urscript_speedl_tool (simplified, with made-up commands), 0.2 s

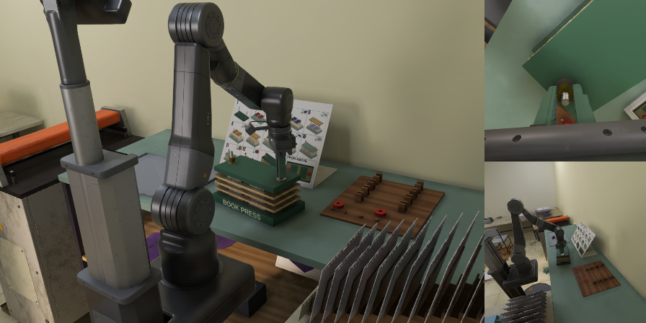R 78 609 1357, 0 100 0, -15 0 99, 20. Base. Camera 760, -3 39 92, 100 7 0

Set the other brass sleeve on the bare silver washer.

speedl(in_tool([0.004, 0.002, 0.034, 0.00, 0.00, 0.00]), a=5)
rq_move(186)
set_base([0.000, 0.000, 0.00])
